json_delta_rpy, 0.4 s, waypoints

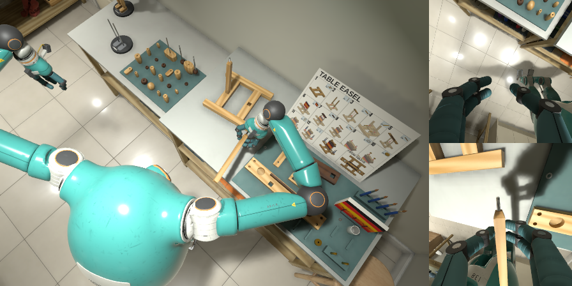R 418 -266 128, -17 32 -93, -27 -92 -27, 12, tips 0 -15 145, 12 13 146, -12 14 147. L 341 441 302, 0 0 -100, 0 -100 0, 30, tips 0 25 146, 12 -23 147, -12 -23 147. Base. Camera 22 -297 1102, 33 13 -93, 32 -95 -2

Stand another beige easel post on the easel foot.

{"right": {"position": {"x": 37.8, "y": 4.4, "z": 35.5}, "rotation": {"roll": -3.0, "pitch": 19.1, "yaw": -39.1}, "grip": 0.00, "thumb": {"thumb_x": 0.0, "thumb_y": 24.2, "thumb_z": -12.4}, "index": {"index_x": 0.0, "index_y": -18.9, "index_z": -8.7}, "middle": {"middle_x": 0.0, "middle_y": -21.0, "middle_z": -9.2}}, "left": {"position": {"x": 0.0, "y": 0.0, "z": -0.2}, "thumb": {"thumb_x": 0.0, "thumb_y": 0.6, "thumb_z": 0.4}, "index": {"index_x": 0.0, "index_y": 0.2, "index_z": 0.1}, "middle": {"middle_x": 0.0, "middle_y": 0.2, "middle_z": 0.1}}, "base": {"forward": -0.1, "left": -0.1, "turn_left": 0.0}}
